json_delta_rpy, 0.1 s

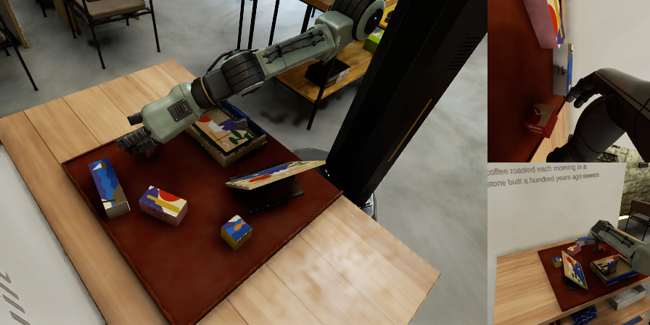R 688 127 85, 49 -59 -64, 77 64 0, 92, tips 20 0 149, 31 112 150, 8 112 150, -13 48 80. Base. Camera 667 674 591, -26 -61 -75, -96 28 10

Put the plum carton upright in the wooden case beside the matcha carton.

{"arm": {"position": {"x": -0.2, "y": 0.0, "z": -0.4}, "index": {"index_x": 0.0, "index_y": -1.1, "index_z": 0.0}}}
